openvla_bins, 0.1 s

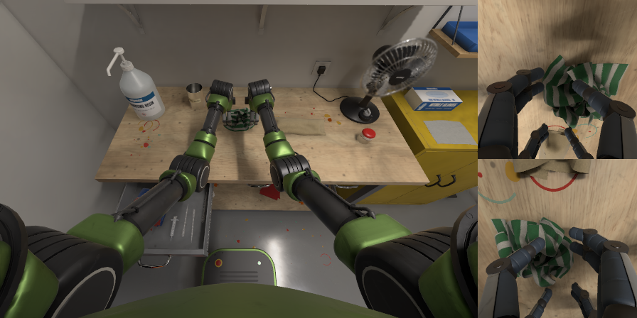R 71 -204 924, -2 53 85, 3 85 -53, 34, tips 0 -26 145, 12 24 147, -12 25 147. L -53 -202 922, 3 53 85, 5 -85 52, 40, tips 0 30 143, 12 -27 149, -12 -26 148. Base. Head 0 58. Camera 1638, 0 -53 -85

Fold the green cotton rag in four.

128 128 127 128 128 128 69 128 128 128 128 128 128 128 128 128 128 128 127 128 128 128 77 128 128 128 128 128 128 128 128 128 128 128 128 128 128
